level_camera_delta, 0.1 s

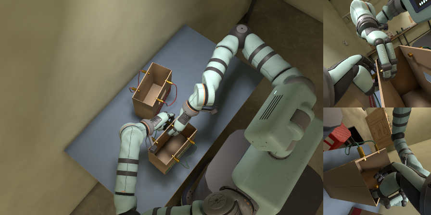R 54 1138 402, -30 94 16, -53 -2 -85, 32, tips 12 17 105, 18 62 106, 3 62 106. L 38 1148 421, 45 89 13, -54 38 -75, 1, tips 11 -30 88, 16 -48 91, 6 -38 53. Base. Camera 1310, 0 92 39, 100 0 0

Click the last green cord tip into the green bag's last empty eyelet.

R499500500501504501507t491494499i500500500m498502501 L501500501500507500499t500498499i500502499m500500500 B500500500
